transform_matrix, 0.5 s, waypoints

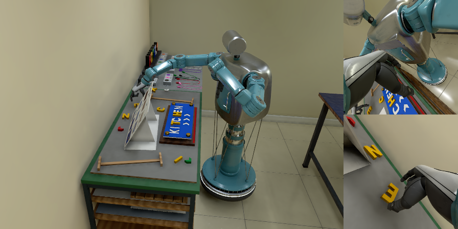R 699 -287 887, -1 0 -100, 99 -13 -1, 51, tips 15 2 124, 16 92 125, 6 43 74. L 304 228 1136, 0 0 -100, 64 77 0, 51, tips 15 -2 125, 15 -92 125, 6 -44 74. Base. Camera 1015 1512 1820, -27 -82 -50, -95 30 2
right matrix: 0.126 0.992 -0.005 0.699 0.992 -0.126 0.002 -0.287 0.001 -0.006 -1.000 0.887; gripper: 0.051; thumb: 0.015 0.002 0.124; index: 0.016 0.092 0.125; middle: 0.006 0.043 0.074
left matrix: -0.766 0.643 0.001 0.304 0.643 0.766 0.000 0.228 -0.001 0.001 -1.000 1.136; gripper: 0.051; thumb: 0.015 -0.002 0.125; index: 0.015 -0.092 0.125; middle: 0.006 -0.044 0.074
base: 0.000 0.000 0.000

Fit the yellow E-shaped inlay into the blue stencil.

right matrix: 0.128 0.992 -0.001 0.699 0.992 -0.128 -0.002 -0.287 -0.002 -0.001 -1.000 0.863; gripper: 0.042; thumb: 0.015 0.008 0.124; index: 0.016 0.085 0.125; middle: 0.006 0.043 0.075
left index: 0.016 -0.092 0.126; middle: 0.006 -0.044 0.075
